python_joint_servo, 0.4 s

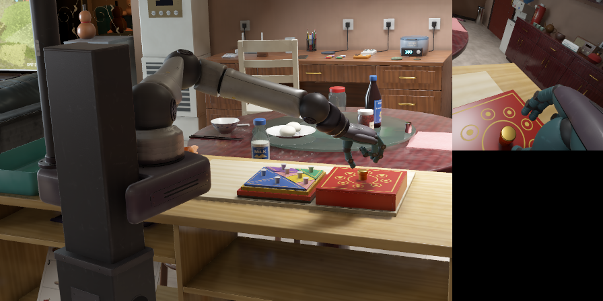R joints -28 85 -74 96 136 40 -49, 659 -201 118, 33 4 -94, 70 -68 22, 45, tips 15 16 125, 24 76 126, 7 77 125, -10 40 66, -21 39 60. Torso joints 756. Base. Camera -996 -1001 639, 77 58 -26, 59 -80 -5
arm.servo_j([-0.491, 1.477, -1.290, 1.682, 2.369, 0.698, -0.856])
arm.gripper.move(0.045)
arm.move_thumb(0.015, 0.016, 0.125)
arm.move_index(0.024, 0.076, 0.126)
arm.move_middle(0.007, 0.077, 0.125)
arm.move_ring(-0.010, 0.040, 0.066)
arm.move_little(-0.021, 0.039, 0.060)
torso.move(0.756)
base.move(0.000, 0.000, 0.000)

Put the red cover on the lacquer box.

arm.servo_j([-0.488, 1.539, -1.251, 1.619, 2.427, 0.645, -0.852])
arm.gripper.move(0.031)
arm.move_thumb(0.015, 0.023, 0.124)
arm.move_index(0.024, 0.067, 0.126)
arm.move_middle(0.006, 0.069, 0.125)
